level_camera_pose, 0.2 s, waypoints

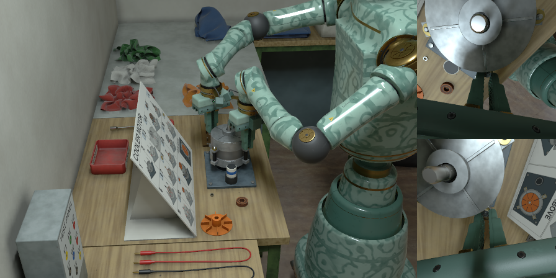R 3 833 1393, 1 100 -1, -87 0 -50, 9. L 111 832 1290, 0 100 1, 87 0 49, 9. Base. Camera 946, 0 53 85, 100 1 0
R501708598501600499413500450009 L528708572500600501587500549009 B500500500

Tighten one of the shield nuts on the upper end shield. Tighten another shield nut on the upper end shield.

R501708598500600499405500468007 L528708572499600501595500532007
